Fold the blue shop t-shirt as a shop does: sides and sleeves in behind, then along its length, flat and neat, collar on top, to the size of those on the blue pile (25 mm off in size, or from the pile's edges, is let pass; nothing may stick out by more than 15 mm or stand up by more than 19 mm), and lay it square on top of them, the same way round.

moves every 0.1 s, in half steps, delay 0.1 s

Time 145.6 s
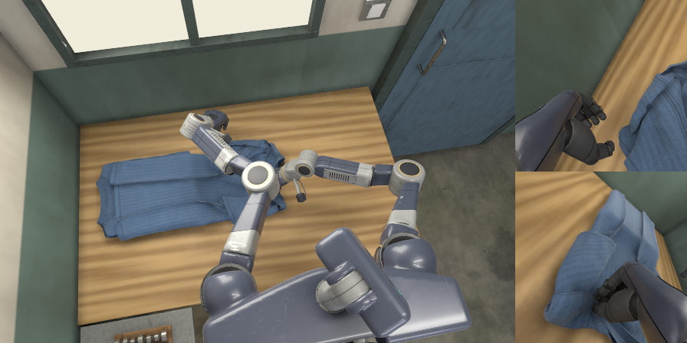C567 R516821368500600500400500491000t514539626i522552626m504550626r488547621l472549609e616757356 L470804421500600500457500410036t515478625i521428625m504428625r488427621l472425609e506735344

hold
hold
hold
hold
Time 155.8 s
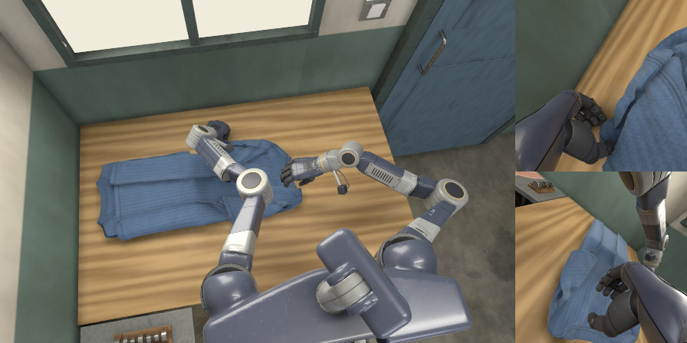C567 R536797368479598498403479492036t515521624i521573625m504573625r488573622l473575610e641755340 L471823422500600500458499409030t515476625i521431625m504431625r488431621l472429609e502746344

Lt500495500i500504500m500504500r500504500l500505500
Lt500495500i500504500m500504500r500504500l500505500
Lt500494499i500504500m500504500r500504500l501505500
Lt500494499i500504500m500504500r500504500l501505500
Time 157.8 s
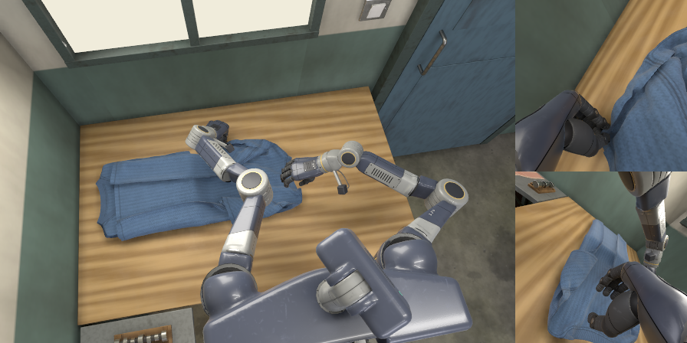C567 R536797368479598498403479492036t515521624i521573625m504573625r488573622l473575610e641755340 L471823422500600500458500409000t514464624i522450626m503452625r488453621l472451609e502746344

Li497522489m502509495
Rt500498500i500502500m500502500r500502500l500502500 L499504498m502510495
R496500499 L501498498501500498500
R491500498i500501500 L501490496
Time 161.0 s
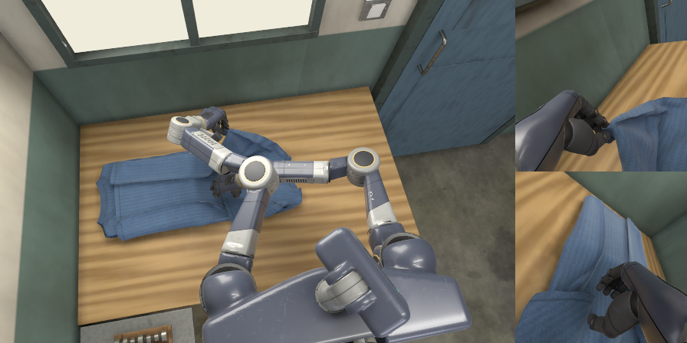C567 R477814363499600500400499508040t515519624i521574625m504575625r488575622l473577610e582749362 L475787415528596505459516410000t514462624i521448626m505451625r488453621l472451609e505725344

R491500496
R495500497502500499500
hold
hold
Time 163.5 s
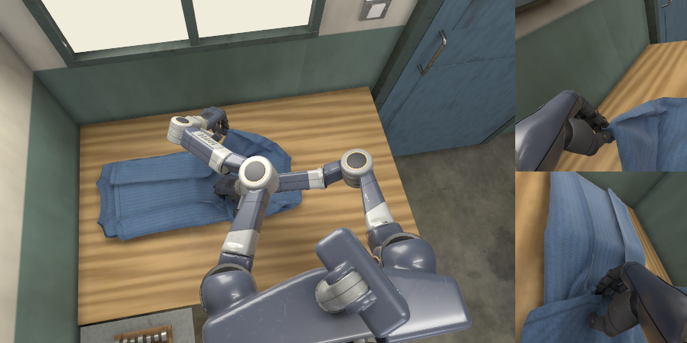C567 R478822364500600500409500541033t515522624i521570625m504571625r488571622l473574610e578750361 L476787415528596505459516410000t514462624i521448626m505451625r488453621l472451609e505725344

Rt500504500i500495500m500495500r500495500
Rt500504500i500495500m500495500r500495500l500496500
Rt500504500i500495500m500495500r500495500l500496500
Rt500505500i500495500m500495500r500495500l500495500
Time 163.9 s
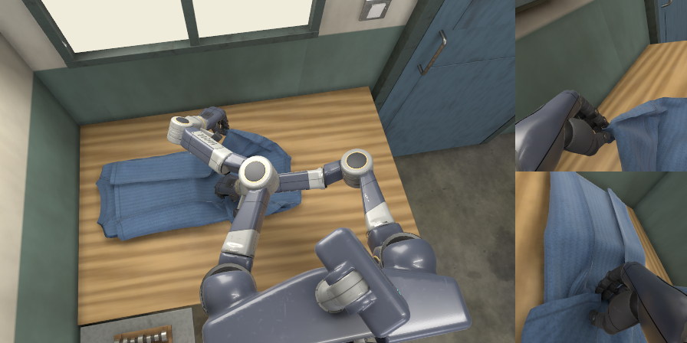C567 R478822364500600500409500541024t515526624i521565625m504565625r488565622l473570610e578750361 L476787415528596505459516410000t514462624i521448626m505451625r488453621l472451609e505725344

Rt500505500i500495500m500495500r500495500l500495500
Rt500505500i500495500m500495500r500495500l500494500
Rt500505500i500495500m500495500r500495500l500494500
Rt500505500i500495500m500495500r500495500l500494500
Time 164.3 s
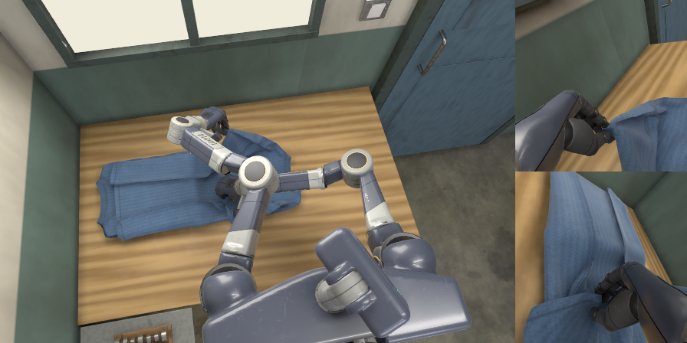C567 R478822364500600500409500541013t515531625i521559626m504559625r488559622l473563610e578750361 L476787415528596505459516410000t514462624i521448626m505451625r488453621l472451609e505725344

Rt500506500i500494500m500495500r500495500l500494500
Rt500506500i500494500m500495500r500495500l500494500
Rt500506500i500494499m500495500r500495500l500494500
Rt500507499i500493498m500495500r500494500l500494499
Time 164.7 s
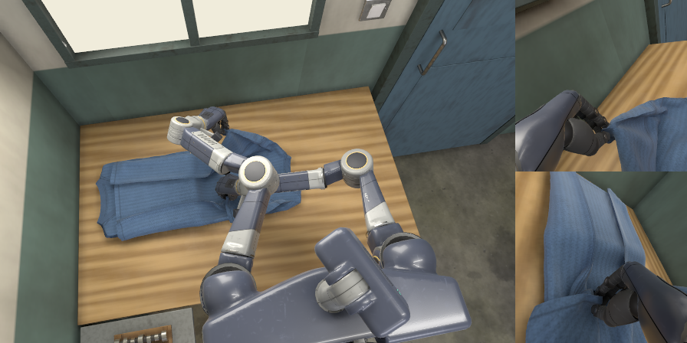C567 R478822364500600500409500541002t514536625i521554626m504553625r488552622l473555610e578750361 L476787415528596505459516410000t514462624i521448626m505451625r488453621l472451609e505725344

Rt501509499m500495500l500494499
Rt501507499i499497499m500499500
Rt502519493i498489496m500497497
Rt504533485i497481492m501493496
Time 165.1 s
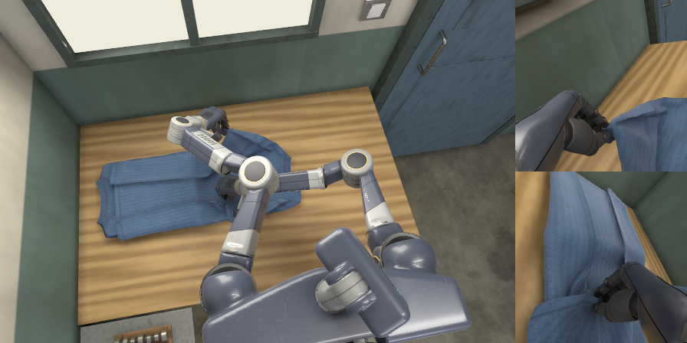C567 R478822364500600500409500541000t514539625i521554627m504548625r488547622l472549609e578750361 L476787415528596505459516410000t514462624i521448626m505451625r488453621l472451609e505725344

Rt506540477i497475488m501490494
Rt506538478
Rt506536479m500492495
hold
hold
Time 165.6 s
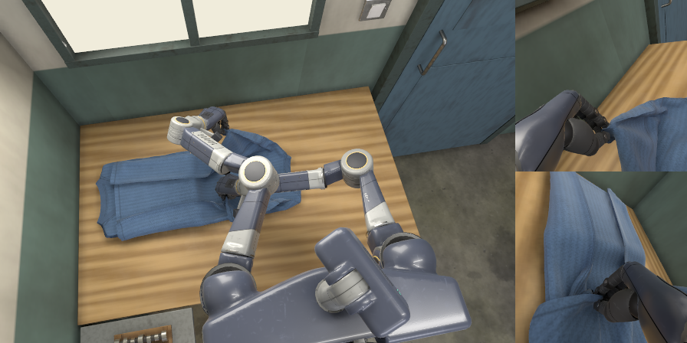C567 R478822364500600500409500541000t514543624i523554627m504547624r488547622l472548609e578750361 L476787415528596505459516410000t514462624i521448626m505451625r488453621l472451609e505725344

hold
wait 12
R503494497501498502500
R505486495501494504500
R506476490502488508500
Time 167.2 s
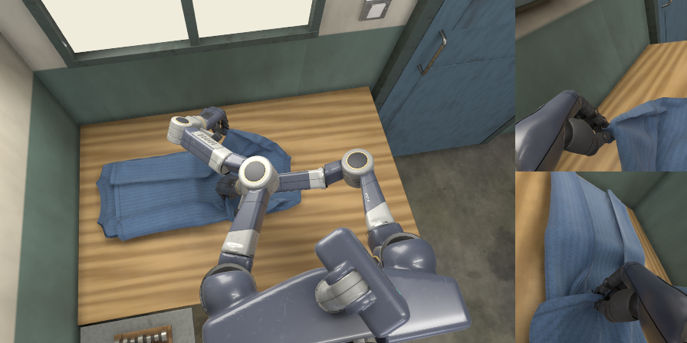C567 R478821364499600500408499540000t513544624i523554627m503546623r488547622l472548609e578750361 L475787415528596505459516410000t514462624i521448626m505451625r488453621l472451609e505725344

R509470485504484509500t507535480
R512470484505482511500
R512474482504482514500i496474488e536492505
R512478482502482516500e536494503
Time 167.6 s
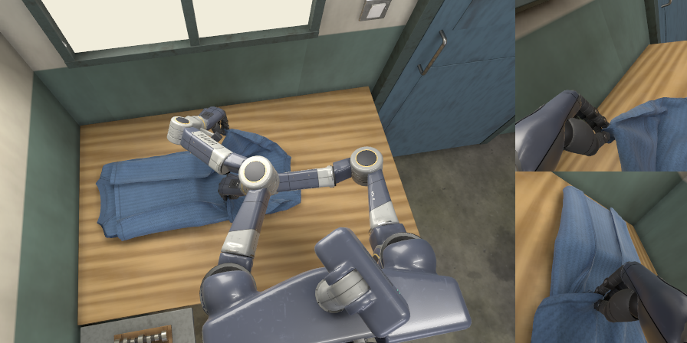C567 R480814361490599503404489527000t513544624i523554627m503546623r488547622l472548609e586748363 L476787415528596505459516410000t514462624i521448626m505451625r488453621l472451609e505725344

R514480482502482516500
R514484482504484514500
R514490482503484512500
R511494485503488510500
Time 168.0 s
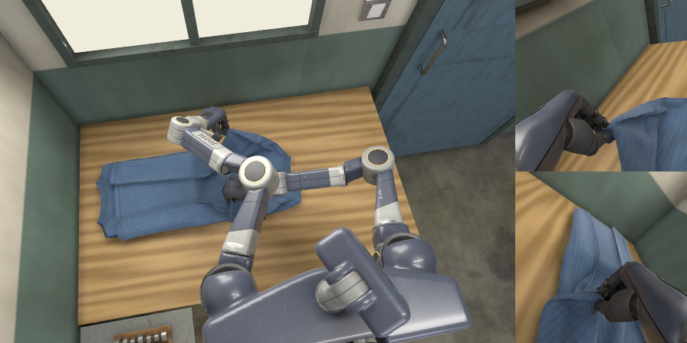C567 R482811358480598503403480515000t513544624i522554627m503546623r488547622l472548609e592748363 L476787415528596505459516410000t514462624i521448626m505451625r488453621l472451609e505725344

R506496490500492506500
hold
hold
hold
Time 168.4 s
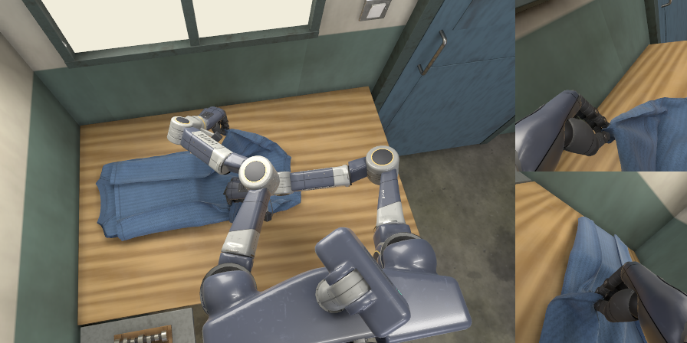C567 R483811357476597502403476510000t513544624i522554627m503546624r488547622l472548609e595748363 L476787415528596505459516410000t514462624i521448626m505451625r488453621l472451609e505725344

hold
R504496493501498502500
R508494490501496504500
R512492484502494506500
R519488477500492506500
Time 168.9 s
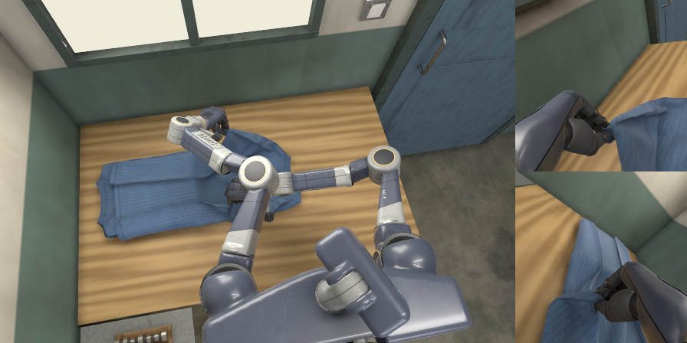C567 R484810356474597502404474508000t513544624i522554627m503546623r488547622l472548609e597748363 L476787415528596505459516410000t514462624i521448626m505451625r488453621l472451609e505725344

R525482469499488511500
R528478464499484513500
R530478457500482515500
R532480455498480515500e517440504
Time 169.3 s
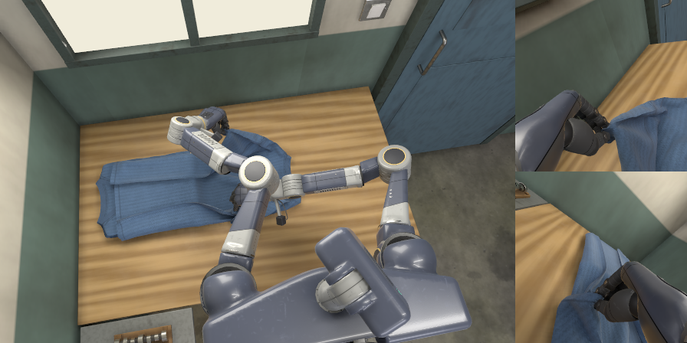C567 R490805348465594498407465497000t513544624i522554627m503546624r488547622l472548609e605744362 L476787415528596505459516410000t514462624i521448626m505451625r488453621l472451609e505725344

R529484459497482513500e530480496
R524484465501486510500e546550480
R524484457499484513500e561594464
R527484454498482515500e560602451
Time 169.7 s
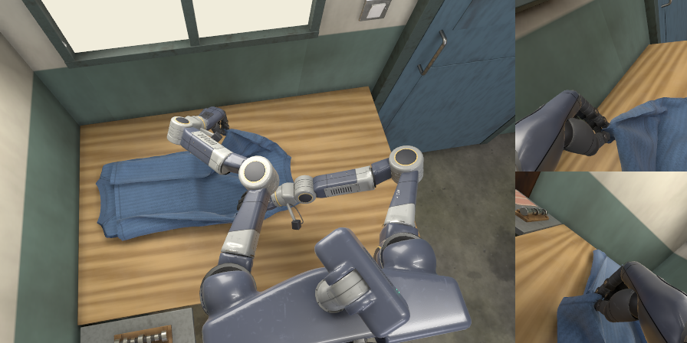C567 R495802341458590493411457487000t513544624i522554627m503546624r488547622l472548609e611743361 L475787415528596505459516410000t514462624i521448626m505451625r488453621l472451609e505725344

R527482452498482515500e550592448
R527484452497484513500e540576448
R524486450497484511500
R524486450497484511500
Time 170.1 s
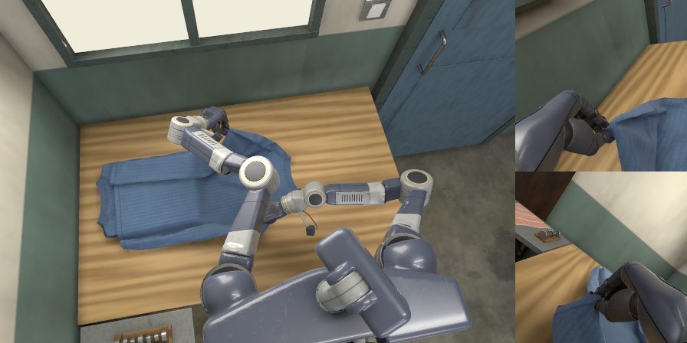C567 R501798329449584484419446476000t513544624i522554627m503546624r488547622l472548609e625765348 L476787415528596505459516410000t514462624i521448626m505451625r488453621l472451609e505725344

R524488450497486511500
R523492453495486512500
R519492456497488511500
R515494463498490509500e511522472
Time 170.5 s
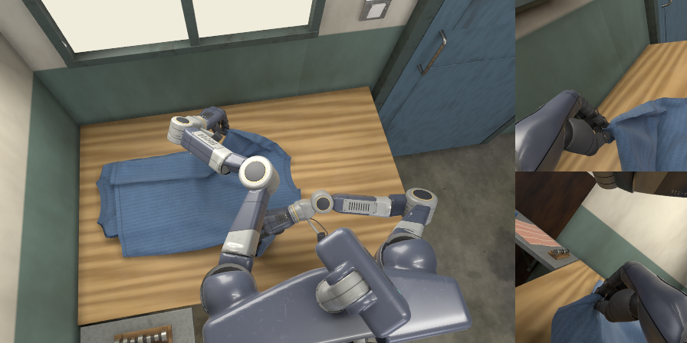C567 R506796319443579477427438470000t513544624i522554627m503546624r488547622l472548609e630775337 L476787415528596505459516410000t514462624i521448626m505451625r488453621l472451609e505725344

R511496472497492505500
R508498481497494503500
R503498489
R500498494500498500500 L499498498
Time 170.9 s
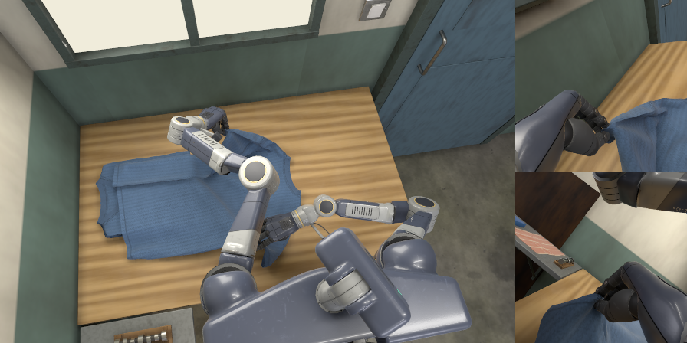C567 R508795314442577473430436468000t513544624i522554627m503546624r488547622l472548609e631777334 L476787415528596505459516410000t514462624i521448626m505451625r488453621l472451609e505725344

hold
R499500498
hold
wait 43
L503500495
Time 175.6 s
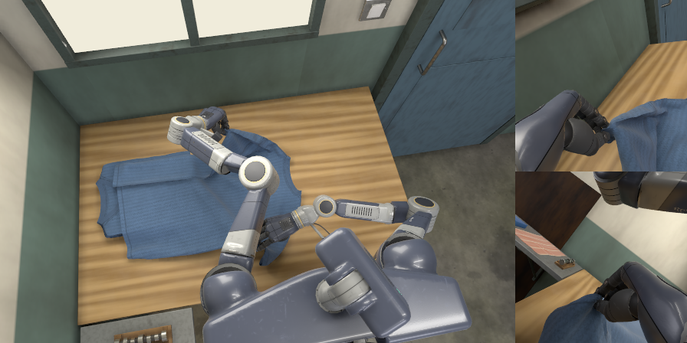C567 R508795314442577473430436468000t513544624i522554627m503546624r488547622l472548609e631777334 L476787415528596505459516410000t514462624i521448626m505451625r488453621l472451609e505725344

L504500491
L508500483502502499500
L512502476502504499500
L519504468502506499500e515496496
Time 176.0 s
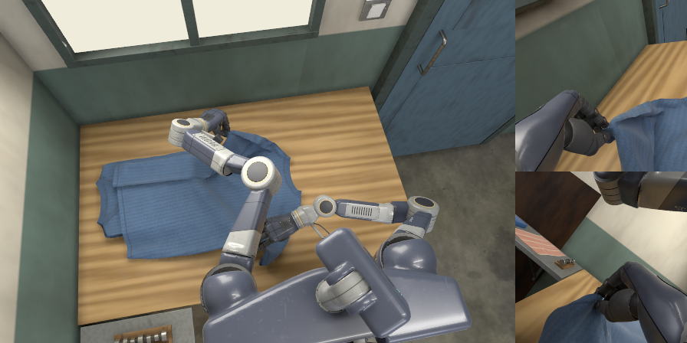C567 R508795314442577473430436468000t513544624i522554627m503546624r488547622l472548609e631777334 L477788412528596505458517411000t514462624i521448626m505451625r488453621l472451609e508725343

L521506461502508499500e523494492
L524510457502508499500e525496492
L525514452502508499500e525500492
L526516448502510499500e525504492
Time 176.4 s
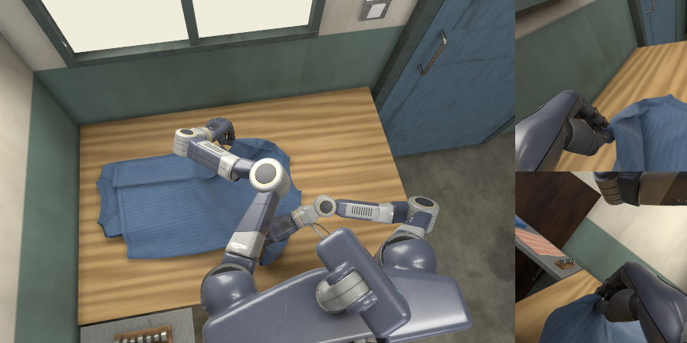C567 R508795314442577473430436468000t513544624i522554627m503546624r488547622l472548609e631777334 L482790405528596505454519413000t514462624i521448626m505451625r488453621l472451609e512724342

L525518446502510499500e528502489
L524518448504510499500
L522518449504510499500
L518522450499508498500
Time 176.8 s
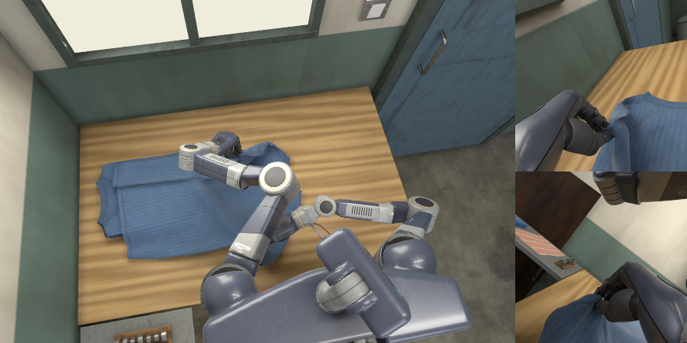C567 R508795314442577473430436468000t513544624i522554627m503546624r488547622l472548609e631777334 L487794394529596506448521417000t514462624i521448626m505451625r488453621l472451609e518724339

L516524450499508498500
L516526450499508498500e511508495
L514528451497506497500
L514528451497504497500
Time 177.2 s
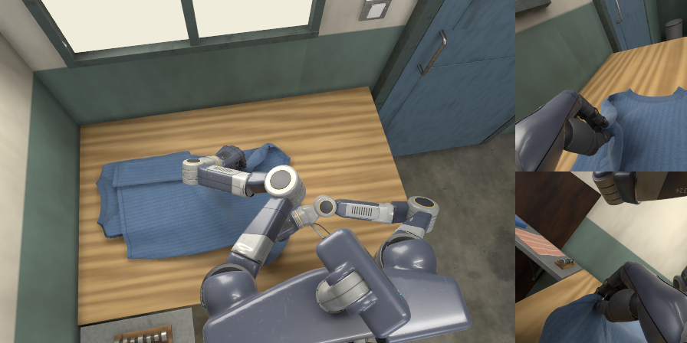C567 R508795314442577473430436468000t513544624i522554627m503546624r488547622l472548609e631777335 L492800382531595504443522421000t514462624i521448626m505451625r488453621l472451609e522727338

L515532453497504497500
L515536453497506497500
L513536453499506496500e502520501
L511538456499506496500
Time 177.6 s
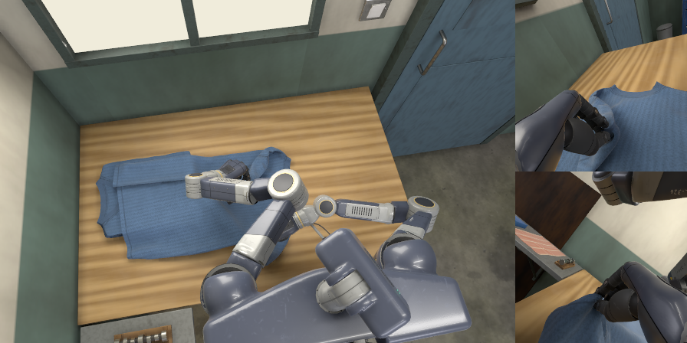C567 R508795314442577473430436468000t513544624i522554627m503546624r488547622l472548609e631777335 L495807373533594501441522422000t514462624i521448626m505451625r488453621l472451609e524731337

L509538456498506499500
L508536461498506499500
L506532467499504496500
L503526472
